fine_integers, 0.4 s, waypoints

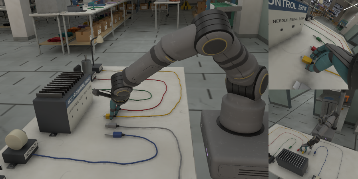R 514 -57 16, 31 -2 -95, -3 -100 1, 29, tips 12 19 105, 18 60 105, 3 60 105. Base. Camera 296 739 477, 15 -90 -40, -99 -14 -4
51368,-5682,1614,30905,-488,4959,2865,1247,1878,10463,1776,5997,10546,347,6009,10541,0,0,0

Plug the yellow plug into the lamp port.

51438,-5678,1517,30908,-488,4974,1737,1247,2478,10463,1776,5397,10546,347,5509,10532,11,0,1
